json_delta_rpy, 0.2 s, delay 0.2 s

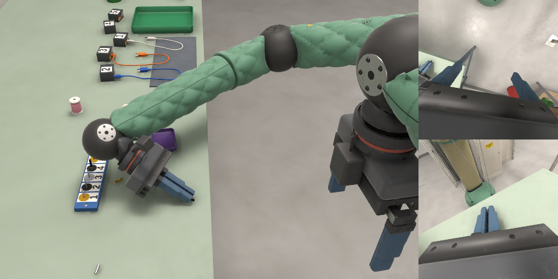R 802 -210 15, -76 42 -50, 48 88 0, 4. L 630 118 284, 0 0 -100, 0 100 0, 110. Camera 864 421 686, -13 -76 -64, -98 17 0

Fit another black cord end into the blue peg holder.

{"right": {"position": {"x": 7.9, "y": -2.5, "z": 22.5}, "rotation": {"roll": -1.6, "pitch": -5.7, "yaw": 0.6}, "grip": 0.00}, "left": {"position": {"x": 0.0, "y": -0.3, "z": 0.1}}}
